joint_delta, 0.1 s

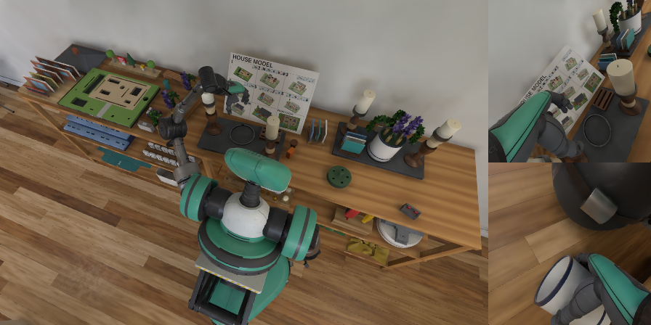R joints 31 17 -44 23 53 -15 -122, 268 -343 64, 29 -53 -80, -31 74 -60, 96, tips 15 -11 123, 21 111 121, 4 110 124, -13 110 119, -28 104 103. L joints 141 44 -46 99 94 -115 35, 492 173 1061, 0 1 -100, -92 40 0, 64, tips 14 -7 125, 24 -86 126, 7 -86 125, -10 -40 66, -21 -39 60. Torso joints 17. Base. Camera -130 -118 1815, 45 20 -87, 36 -93 -2

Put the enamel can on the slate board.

R473527499569423480590495t499513503i500496502m500494501r500501500l500500499 L501500500500500499500501t500500500i500500500m500500500r500500500l500500500 B500500500
